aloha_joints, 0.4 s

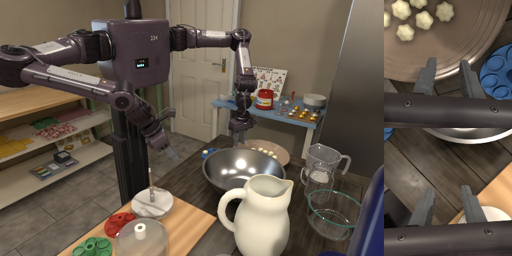R joints 89 64 -111 122 -38 -9 -100, 437 -123 153, 26 46 -85, 87 -50 0, 35. L joints 91 52 -123 100 -58 -5 -59, 440 276 56, 0 0 -100, -26 -97 0, 31. Torso joints 910. Base. Camera 1023 -602 618, -65 63 -43, 70 72 0
[1.582, 0.910, -2.139, 1.747, -1.015, -0.089, -1.022, 0.28, 1.547, 1.110, -1.945, 2.138, -0.669, -0.158, -1.738, 0.32, 0.910, 0.000, 0.000, 0.000]

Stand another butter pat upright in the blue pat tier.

[1.573, 0.919, -2.130, 1.542, -1.011, 0.012, -1.203, 0.28, 1.550, 1.110, -1.949, 2.139, -0.668, -0.157, -1.738, 0.32, 0.910, 0.000, 0.000, 0.000]
